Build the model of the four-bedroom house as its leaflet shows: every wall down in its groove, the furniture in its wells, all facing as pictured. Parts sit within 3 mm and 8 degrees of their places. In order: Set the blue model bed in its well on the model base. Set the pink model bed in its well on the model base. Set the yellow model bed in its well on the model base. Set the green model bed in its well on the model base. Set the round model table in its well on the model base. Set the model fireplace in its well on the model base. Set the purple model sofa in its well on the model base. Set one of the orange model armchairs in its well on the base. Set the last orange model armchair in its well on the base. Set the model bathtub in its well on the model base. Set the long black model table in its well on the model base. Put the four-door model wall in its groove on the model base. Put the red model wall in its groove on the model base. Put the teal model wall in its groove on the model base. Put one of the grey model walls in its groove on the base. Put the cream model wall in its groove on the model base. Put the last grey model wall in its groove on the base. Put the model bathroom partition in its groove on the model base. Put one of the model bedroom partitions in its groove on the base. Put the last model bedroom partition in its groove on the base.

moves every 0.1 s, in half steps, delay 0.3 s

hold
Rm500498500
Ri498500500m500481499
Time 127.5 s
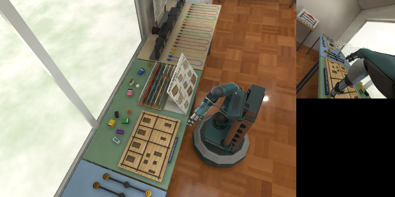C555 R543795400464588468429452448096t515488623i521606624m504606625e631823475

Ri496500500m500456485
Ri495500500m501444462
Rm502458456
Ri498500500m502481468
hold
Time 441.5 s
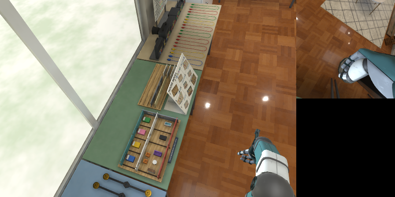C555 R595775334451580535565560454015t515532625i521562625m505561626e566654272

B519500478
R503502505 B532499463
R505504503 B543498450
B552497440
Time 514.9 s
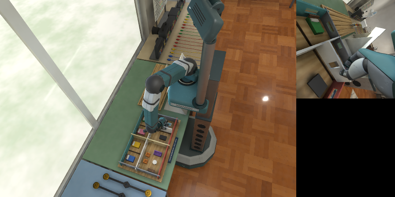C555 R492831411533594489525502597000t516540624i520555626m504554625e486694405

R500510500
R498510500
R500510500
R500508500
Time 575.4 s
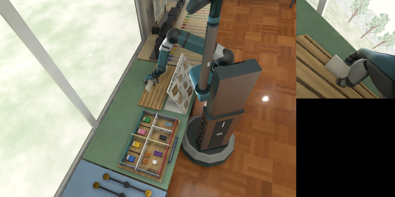C555 R465839523501600500407500536051t515514624i521580625m504580625e518702506

hold
Ri500495500m500495500
Rt500504500i500496500m500495500
Rt500504500i500496500m500495500
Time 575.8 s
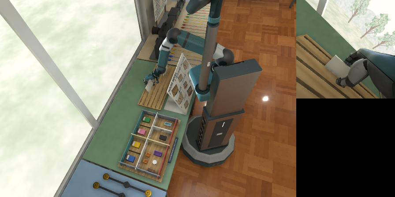C555 R465839523501600500407500536047t515516624i521577625m504578625e518702506

Ri500496500m500495500
Rt500504500i500496500m500495500
Rt500504500i500496500m500495500
Rt500504500i500496500m500495500
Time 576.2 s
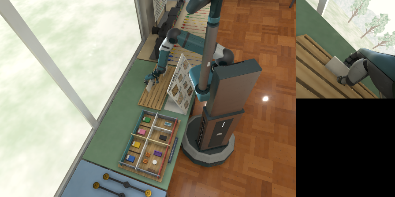C555 R465839523501600500407500536036t515521624i521572625m504572625e518702506

Rt500504500i500496500m500495500
Rt500504500i500496500m500495500
Rt500504500i500496500m500495500
Rt500504500i500496500m500495500
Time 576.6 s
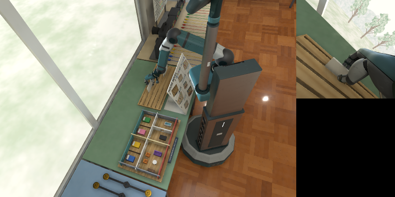C555 R465839523501600500407500536027t515525624i521567625m504566625e518702506

Rt500504500i500496500m500495500
Rt500504500i500496500m500495500
Rt500504500i500496500m500495500
Rt500505500i500496500m500495500
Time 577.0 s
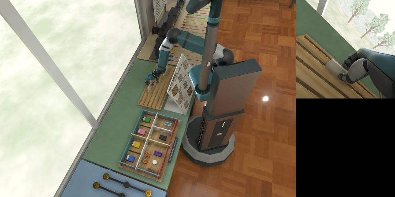C555 R465839523501600500407500536017t515530624i521562625m504560625e518702506

Rt500505500i500496500m500495500
Rt500505500i500495500m500496500
Rt499500500i500495500m500500499
Rt500499499i500495500m500500499
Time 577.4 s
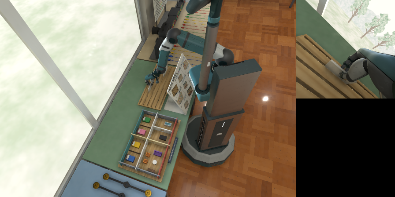C555 R465839523501600500407500536007t515534624i521558625m504554626e518702506

Rt500507498i500498499m500496498
Rt502517495i499494497m500493498
Rt503525491i499489494m500491496
Rt503525490i499487493m501490495
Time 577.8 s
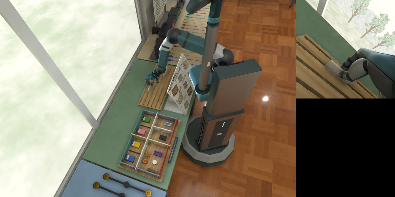C555 R465839523501600500407500536005t515534625i521553626m504554625e518702506

Ri499486494
Ri498487494
hold
hold
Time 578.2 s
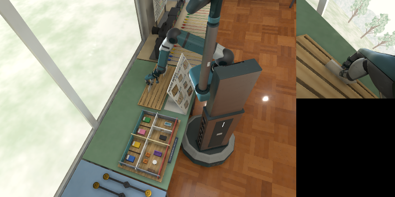C555 R465839523501600500407500536000t515537624i522553625m504553626e518702506

Rt503523491
hold
hold
Rt502523490
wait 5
Rt502512496i499493497m500495498
Rt500500501i500499500m500499500
Rt500498500i500502500m500502500
Rt500497500i500504500m500504500
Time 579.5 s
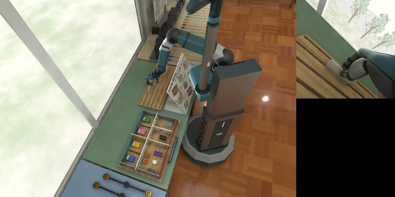C555 R465839523501600500407500536000t516538624i521553625m505553626e518702506

Rt500494499i500509500m500509500
Rt500493499i500509500m500510499
Rt500496499i500506500m499506499
Rt500499500
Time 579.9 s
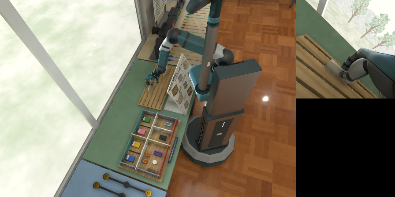C555 R465839523501600500407500536007t516534625i521556625m505556626e518702506

hold
hold
R500482500t500502500
R500460500t500510498i500496499m500497499
R500444500t500503499i500499500m500499500
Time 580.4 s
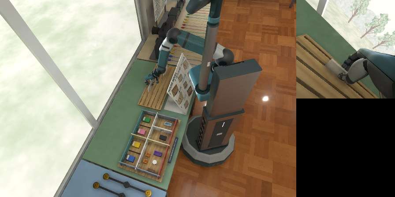C555 R465839523501600500407500536019t516530624i521563625m504563625e518702506

R503438500500500500500t500510497i500495499m500497499
R500438500t500499500i500501500m500501500
R500442500t500506498i500497499m500498499
R500454500t501511497i499493498m500496499
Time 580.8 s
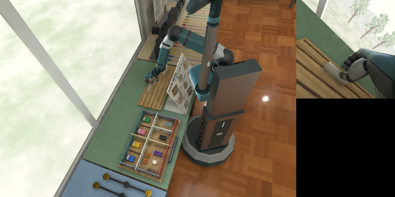C555 R465832523500600500407500536011t516535623i521561624m504562625e521696505

R500466500
Rt499491503i500503502m500501501
R500496500m500503502
hold
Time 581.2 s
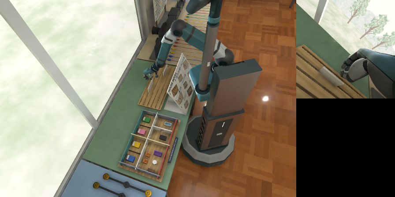C555 R465819523500600501407500536003t516541621i521558624m504560624e526686503

hold
B497500502
B489500506
R501498498 B477500513
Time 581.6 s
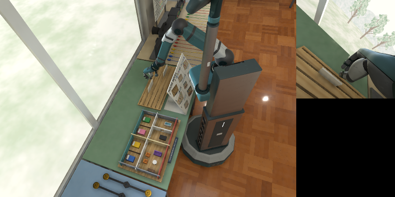C555 R465817523500600500407500536012t515534624i521560625m504561625e527684502

B465499521
B454499527
R500498497 B446499531
B440498535
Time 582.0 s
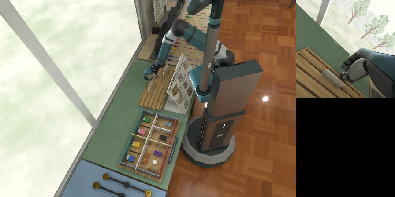C555 R464818516500600500406500534014t515532624i521561625m504561625e527684496

R501500499 B436498539
B433498538
B435498538
B438498537
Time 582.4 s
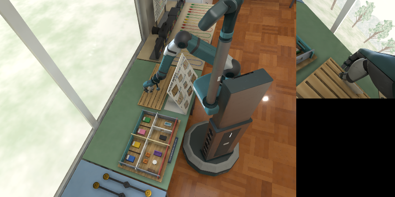C555 R465817482500600500403500525014t515532624i521561625m504561625e529684468

B444498533
B452498528
B462499521
B473499514
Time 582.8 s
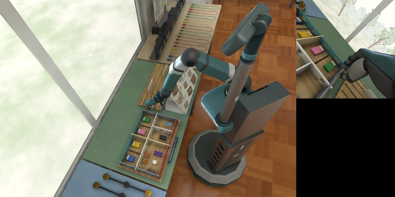C555 R470817440500600501401500514014t515532624i521561625m504561625e535684434

R499500506 B486500508
B496500505
B500500511
B500500525
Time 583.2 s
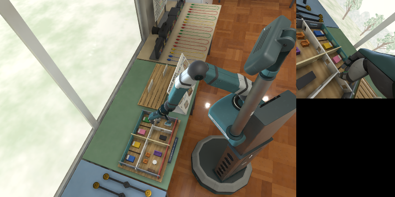C555 R475817414500600501400500508014t515532624i521561625m504561625e540684413

R501500494 B500500539
R501500495 B500500550
B500500560
R500500500 B500500567
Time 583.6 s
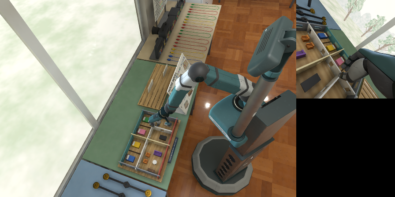C555 R475817409500600500400500504014t515532624i521561625m504561625e540684409

B500500573
B500500576
B500500578
B500500576
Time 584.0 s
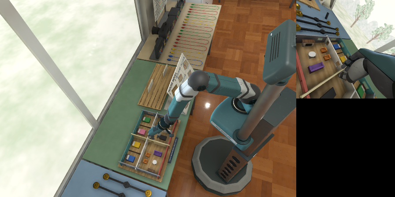C555 R474817383500600500401500487014t515532624i521561625m504561625e538684395

B500500573
B500500567
B500500560
B500500550
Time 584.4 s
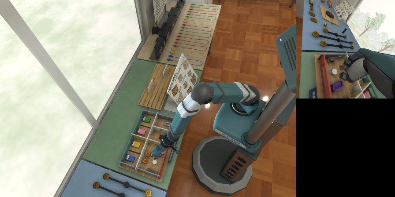C555 R480817351500600500406500465014t515532624i521561625m504561625e540684377

B500500538
B500500525
R500498502 B500500512
R498498504 B504500508
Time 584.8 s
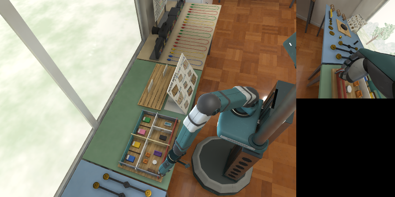C555 R490817326500600501414500448014t515532624i521561625m504561625e544684363

B512500514
B522500528
R498502498 B533501542
R500502498 B542502554
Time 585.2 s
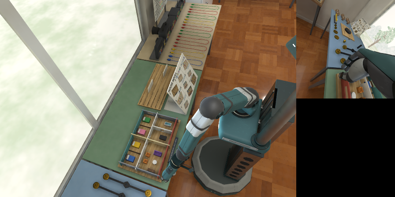C555 R493817320500600501417500444014t515532624i521561625m504561625e545684359

B550502563
R500500500 B555503569
B560504576
R501500498 B561504578
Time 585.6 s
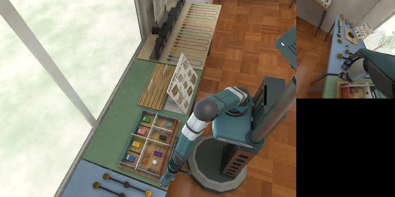C555 R490817311500600500424500435014t515532624i521561625m504561625e538684356

B560504575
B558504573
B554503567
B546503558
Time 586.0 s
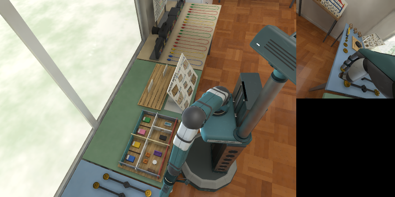C555 R487817293500600500440500420014t515532624i521561625m504561625e524684347

B538502549
R502500501 B529501536
B519501522
hold
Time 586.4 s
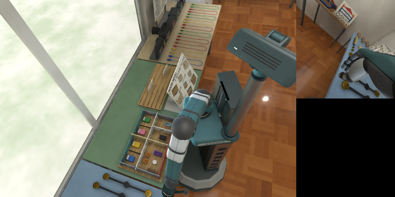C555 R488817277500600500457500410014t515532624i521561625m504561625e513684337

R500498503
hold
hold
hold
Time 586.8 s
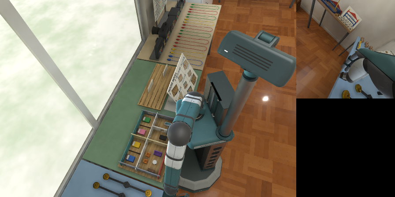C555 R489818270500600500464500407014t515532624i521561625m504561625e510684332

hold
hold
R483498523499502502500
R463496550500506503500
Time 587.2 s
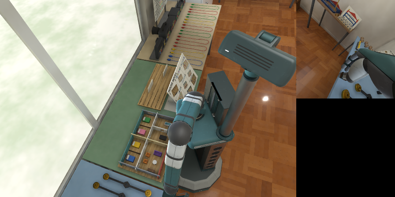C555 R489817271500600500464500407014t515532624i521561625m504561625e510684333

R443492577500512506500
R429492597499514507500
R423492610501516508500
R422492614501518508500
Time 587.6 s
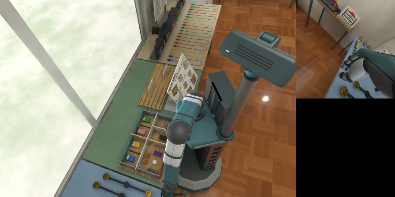C555 R486817276498600500462500408014t515532624i521561625m504561625e508683335

R423494618502520510500
R428496622504520508500
R431496628504522508500
R434494628504524508500
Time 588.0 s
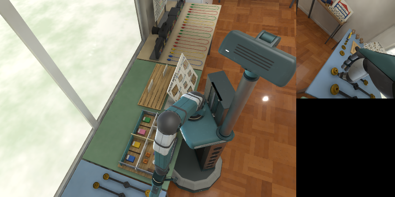C555 R470815298493600501451497413014t515532624i521561625m504561625e498678344

R440496630505524510500
R443498632505524510500
R447500636506526508500
R453500639506528508500
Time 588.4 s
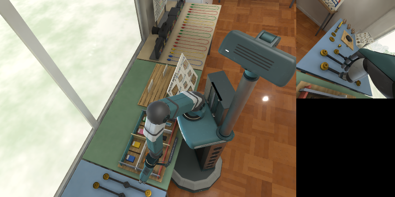C555 R457814323487599504438495422014t515532624i521561625m504561625e488676355

R456500638506528508500
R459502638508528509500
R465504641509530508500
R471506643509530505500
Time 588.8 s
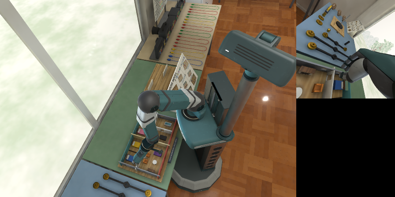C555 R447814351483598510424494435014t515532624i521561625m504561625e479675369

R478506644509530505500
R482508645510530506500
R486508643510530506500
R489510643510530503500
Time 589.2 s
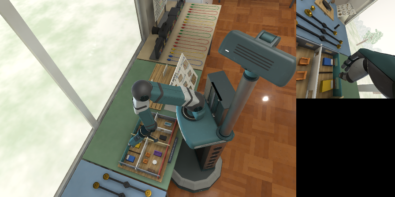C555 R440814379481596519413493452014t515532624i521561625m504561625e472676386

R495512645510530503500
R499512646512530502500
R505512646512528502500
R511514645512528502500
